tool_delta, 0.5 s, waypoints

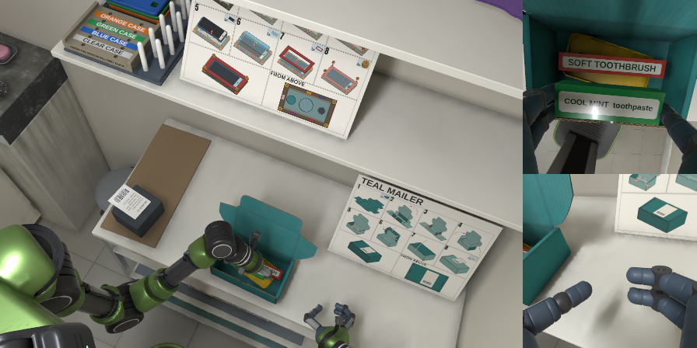R 259 1325 327, 5 47 88, 100 0 -5, 34, tips 0 -26 129, 12 24 130, -12 25 130. L 28 1300 430, 6 99 15, 91 0 -42, 104, tips 0 60 145, 12 -62 146, -12 -62 146. Base. Camera 1407, 4 87 50, 100 -5 0

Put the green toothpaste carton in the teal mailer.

R500500500500500500501t500500500i500500500m500500500 L492501556500500500485t500490502i500510501m500510502
